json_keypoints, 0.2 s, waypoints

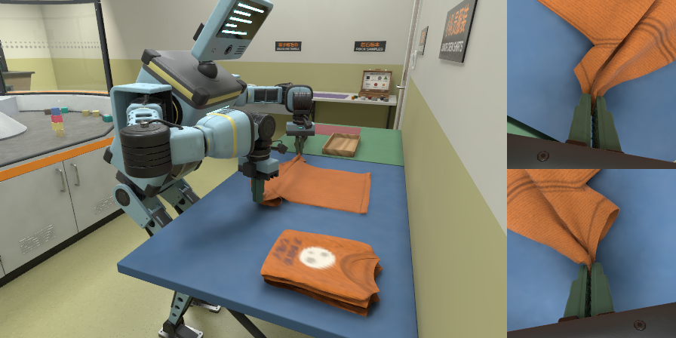R 420 -238 41, 1 0 -100, 93 -35 1, 3. L 426 233 41, 1 1 -100, -94 -34 -1, 4. Base. Camera 705 -1007 439, -34 87 -35, 93 36 0
{"right": {"points": [419.3, -237.2, 161.2, 409.3, -233.8, 41.2, 430.4, -241.8, 41.3]}, "left": {"points": [425.8, 232.4, 161.3, 415.1, 229.0, 41.2, 437.9, 237.2, 41.4]}, "base": [0.0, 0.0, 0.000]}

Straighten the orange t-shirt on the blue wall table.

{"right": {"points": [412.9, -237.6, 152.0, 403.6, -234.7, 32.0, 422.6, -241.9, 32.0]}, "left": {"points": [419.3, 233.2, 151.7, 410.1, 230.4, 31.7, 429.7, 237.5, 31.8]}, "base": [-0.1, 0.0, 0.000]}
